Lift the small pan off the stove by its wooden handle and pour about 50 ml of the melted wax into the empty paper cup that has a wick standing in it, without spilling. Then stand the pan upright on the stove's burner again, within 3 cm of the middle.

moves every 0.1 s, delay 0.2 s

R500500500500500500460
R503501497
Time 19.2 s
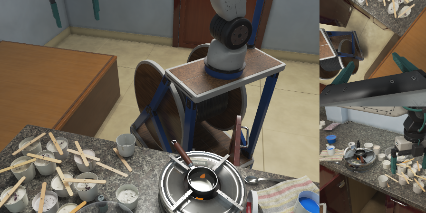C538 R437582458500600500414500450110

R506503494
R513508486499500499500
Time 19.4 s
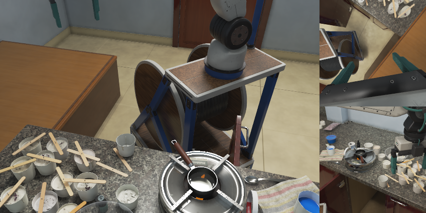C538 R437582458500600500414500450110

R520513478498500499500
R526516471497500499500
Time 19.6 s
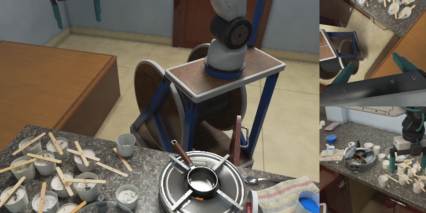C538 R440583455501600499414500450084

R530517467497500498500
R532519465497501498500
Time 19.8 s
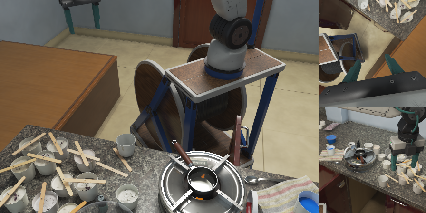C538 R446587449501600498414500450070

R532519465497501498500
R532519465497500498500
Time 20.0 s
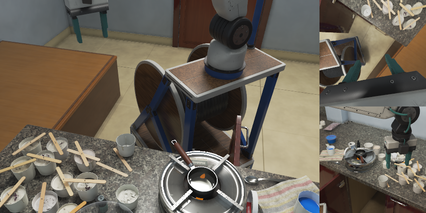C538 R453591441503600496413500450070

R532519465496500498500
R532519465496500499500
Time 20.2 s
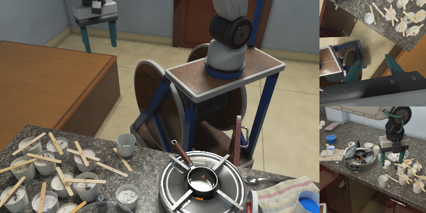C538 R460596433504600494413500450070

R532519465497500498500
R532519465497500498500
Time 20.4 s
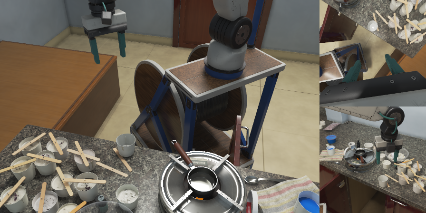C538 R468600426505599491413500450070

R532519465496501498500
R533519465496501498500
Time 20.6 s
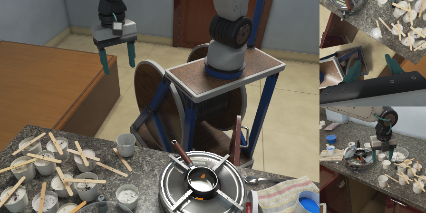C538 R475604418506599489413500450070

R532519465497500498500
R532519465497500498500
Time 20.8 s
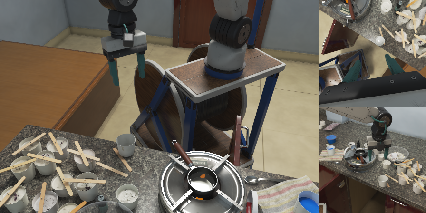C538 R483609410508599486413500451070

R532519464497500498500
R531519465497500499500
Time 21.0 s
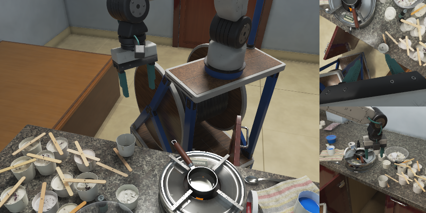C538 R490613402509598484413500451070

R531519465497500499500
R530518467497500499500
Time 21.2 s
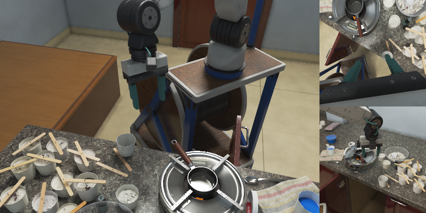C538 R497618394510598483413500451070

R527517470498500499500
R523513476
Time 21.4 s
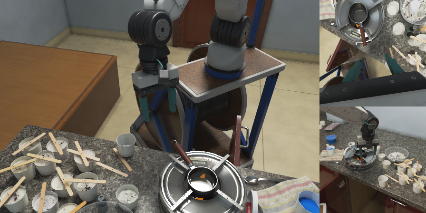C538 R504622387510598481413500451070

R518511480499500499500
R513507486
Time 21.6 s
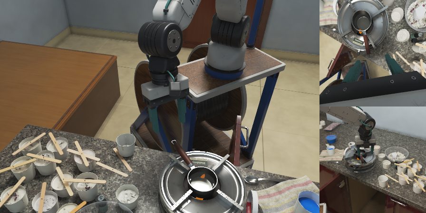C538 R510625381511597480413500451070

R508505491499500499500
R504502496
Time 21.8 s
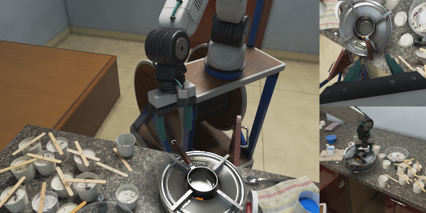C538 R513627378512597480413500451070

hold
R500499500
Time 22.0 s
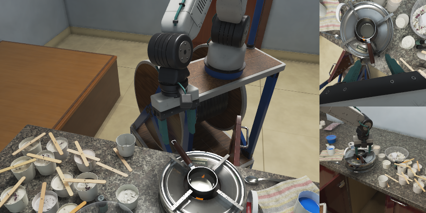C538 R514628377512597479413501451070

hold
R500500500500500500461
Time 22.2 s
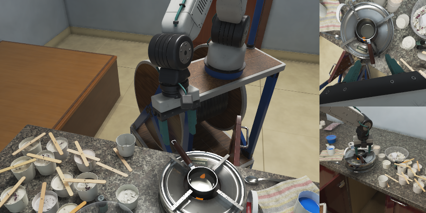C538 R514627377512597479413501451070

R501502499
R503505498500501500500
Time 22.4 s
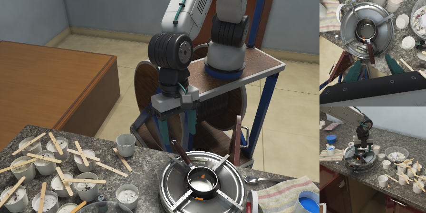C538 R514627377512597479413500451070

R506512496
R508520493
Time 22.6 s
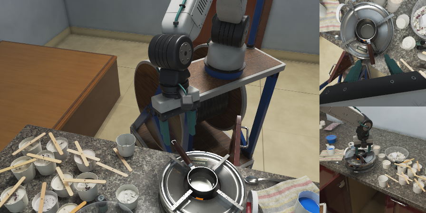C538 R515629377512597479412501452035

R508524492500501500500
R508525493
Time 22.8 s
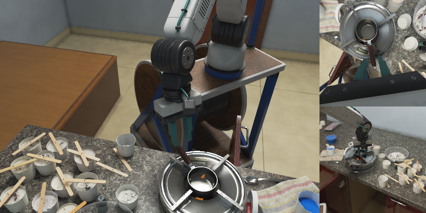C538 R516633375512597479412501452031

R506521495
R503514496
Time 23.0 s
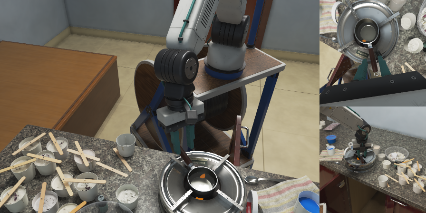C538 R518638373512597479412501453031

R501507498
R500503500
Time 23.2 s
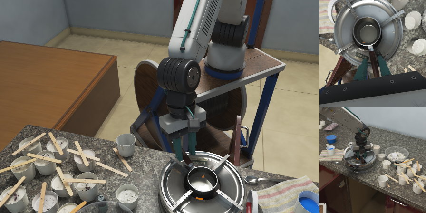C538 R519642373512597479412501453031

hold
R500499500500500500469
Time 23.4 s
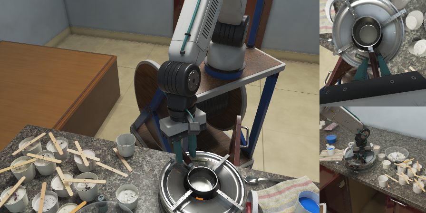C538 R519643372512597479412501453031

R500499500
hold
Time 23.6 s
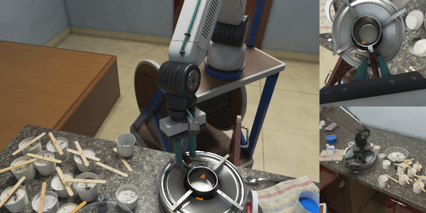C538 R519643372512597479412501453031

hold
hold
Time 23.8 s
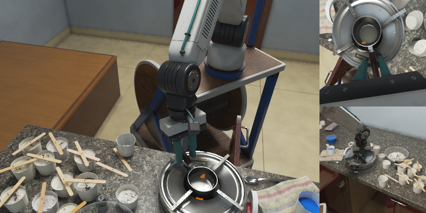C538 R519643372512597479412501453030

R500500500
hold
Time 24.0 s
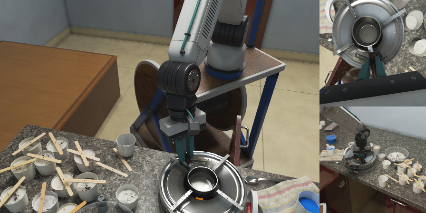C538 R519643372512597479412501453016

hold
R500497500
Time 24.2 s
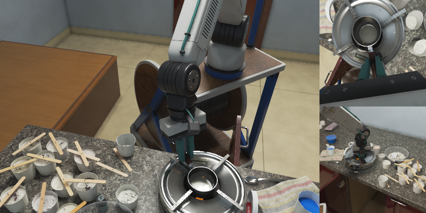C538 R519643372512597479412501453016

R500492500
R500484500
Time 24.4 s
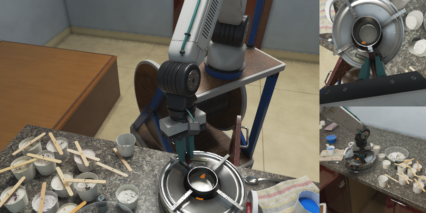C538 R519642372512597479412501453016

R500478500
R500475500499500500500
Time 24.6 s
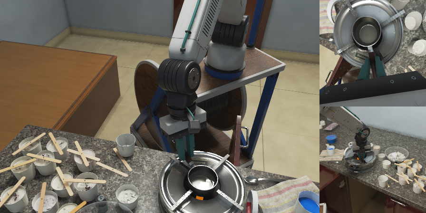C538 R519639372512597479412500453016

R500475499
R500482500
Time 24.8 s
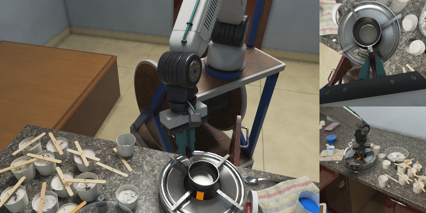C538 R519634372511597479412500453016

R500489500
hold
